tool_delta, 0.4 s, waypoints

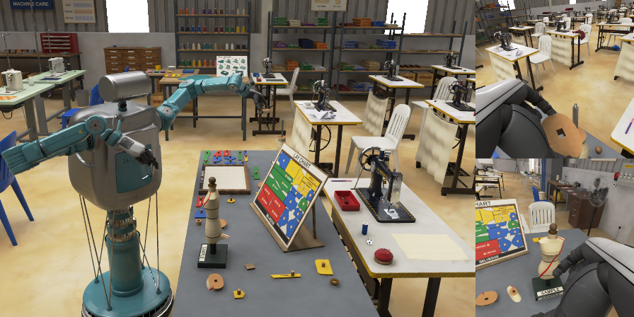R -314 519 1417, 37 82 45, 78 -1 -63, 41, tips 15 8 125, 15 85 126, 6 43 74. L 147 497 2213, 53 81 -25, -43 0 -90, 44, tips 16 -6 124, 15 -86 125, 7 -45 63. Base. Camera 854, 0 33 94, 100 -1 0

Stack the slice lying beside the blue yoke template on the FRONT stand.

R500500500t500500500i500500500m500500500 L504438516530498458485t501486499i501513500 B500500500
